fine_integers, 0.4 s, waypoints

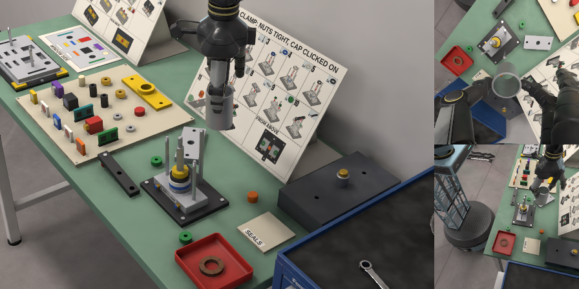R 710 -212 260, 1 0 -100, 70 71 1, 51, tips 0 -38 176, 30 104 172, 0 36 178, -30 98 175. Base. Camera -7 -1116 981, 50 63 -60, 80 -60 4
71042,-21162,26043,11844,28998,41,5139,0,-3846,17579,3034,10444,17187,0,3622,17751,-3034,9822,17502,0,0,0

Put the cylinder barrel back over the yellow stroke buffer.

63626,-19572,27179,11945,29063,22,3730,0,-1829,17078,3034,10228,17344,0,632,16854,-3034,9595,17611,-15,-7,1
